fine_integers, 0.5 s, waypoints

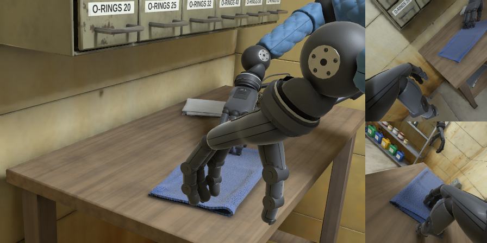R 406 -360 850, 7 8 -99, 62 78 11, 52, tips 17 12 123, 27 81 124, 6 81 124, -16 81 121. L 589 97 959, 0 0 -100, -60 80 0, 70, tips 17 -3 123, 27 -90 125, 6 -90 125, -16 -90 121. Camera 791 574 1222, -24 -92 -31, -97 24 5
40599,-35956,84984,10234,29290,1542,5243,1681,1204,12348,2664,8076,12447,560,8118,12436,-1561,8065,12083,58949,9693,95905,-9945,29780,53,6986,1670,-341,12338,2747,-8963,12476,560,-8991,12461,-1645,-9010,12141

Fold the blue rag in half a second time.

41032,-35346,84567,10246,29305,1540,778,1891,4568,11705,2521,6167,12200,560,6947,12318,-1471,7174,12084,58968,9661,95907,-9941,29780,55,6986,1684,-349,12341,2717,-8986,12473,560,-9012,12462,-1647,-9030,12140
